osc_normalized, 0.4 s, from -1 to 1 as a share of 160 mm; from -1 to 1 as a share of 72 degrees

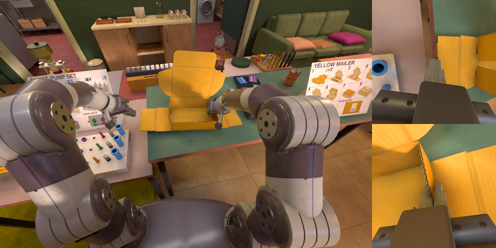R 545 -138 25, 54 18 -82, 8 -98 -16, 6. L 487 236 81, 45 -35 -83, -7 -93 35, 0. Base. Head 0 49. Camera 35 -16 528, 65 1 -76, 0 -100 -1

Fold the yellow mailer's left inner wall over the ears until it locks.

[0.002, -0.004, 0.000, 0.025, 0.005, 0.001, 1.00, 0.024, -0.055, -0.311, -0.069, -0.003, -0.033, 0.99, 0.000, 0.000, 0.000, 0.000, 0.000]
